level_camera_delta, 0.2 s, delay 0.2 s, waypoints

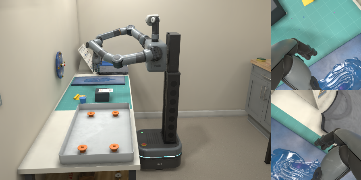R -385 577 2437, -4 77 -64, -4 64 77, 96, tips 16 -12 122, 29 104 124, 6 107 125, -18 107 121. L -373 572 2231, -11 76 64, -5 -65 76, 96, tips 17 13 122, 29 -104 124, 6 -107 124, -18 -107 121. Base. Camera 764, 0 34 94, 100 0 0

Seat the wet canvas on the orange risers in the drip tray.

R505544503500500500500t500500500i500501500m500500500r500500500 L505545505500501501499t500500500i500499500m500500500r500500500 B500500499
